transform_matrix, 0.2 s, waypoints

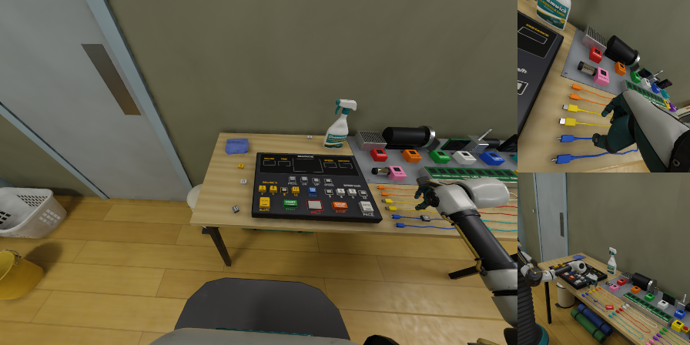R 458 -569 91, 0 -3 -100, 92 -40 1, 22, tips 15 21 125, 15 73 126, 7 43 74, -10 41 66, -21 39 60. Base. Camera 74 -3 650, 67 4 -75, 5 -100 -1
matrix: 0.401 0.916 -0.001 0.458 0.916 -0.401 -0.027 -0.569 -0.025 0.010 -1.000 0.091; gripper: 0.022; thumb: 0.015 0.021 0.125; index: 0.015 0.073 0.126; middle: 0.007 0.043 0.074; ring: -0.010 0.041 0.066; little: -0.021 0.039 0.060
base: 0.000 0.000 0.000

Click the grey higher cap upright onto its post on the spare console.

matrix: 0.193 0.981 0.002 0.448 0.981 -0.193 -0.008 -0.615 -0.008 0.004 -1.000 0.088; middle: 0.006 0.044 0.073; little: -0.021 0.039 0.059
